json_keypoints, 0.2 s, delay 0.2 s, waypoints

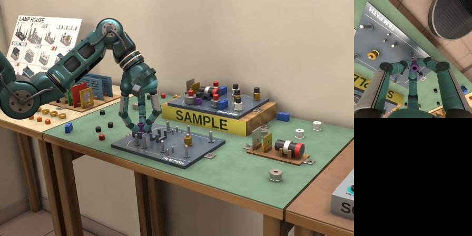R 426 -254 72, 1 1 -100, -11 99 1, 14, tips 0 -12 152, 16 9 152, -13 8 152. Base. Camera -397 -944 480, 77 54 -35, 56 -83 -6
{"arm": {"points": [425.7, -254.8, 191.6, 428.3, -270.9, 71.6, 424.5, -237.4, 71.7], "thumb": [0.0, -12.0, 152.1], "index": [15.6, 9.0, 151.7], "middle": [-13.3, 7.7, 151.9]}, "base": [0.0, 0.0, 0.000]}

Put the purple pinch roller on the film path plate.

{"arm": {"points": [422.4, -257.8, 183.6, 423.7, -267.6, 63.6, 421.7, -247.7, 63.6], "thumb": [0.0, -4.3, 148.6], "index": [5.4, 3.5, 146.8], "middle": [-3.0, 2.1, 146.6]}}
